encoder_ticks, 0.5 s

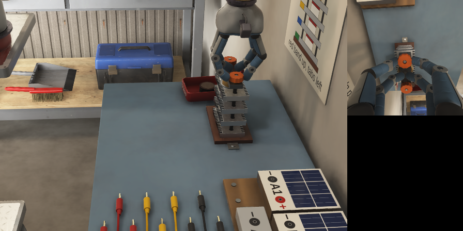R joints 20 43 87 0 49 162, 829 -212 1002, 1 -1 -100, -100 3 -1, 24, tips 18 -20 146, 18 20 146, -18 9 142, -18 -9 142. Torso joints 500. Camera 630 -1082 1455, 7 84 -54, 100 -7 1
2270,2532,3043,2046,2611,3893,24,18,-20,146,18,20,146,-18,9,142,-18,-9,142,500

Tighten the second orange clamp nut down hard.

2269,2535,3037,2045,2615,3977,11,18,-20,146,18,20,145,-18,10,143,-18,-10,143,500
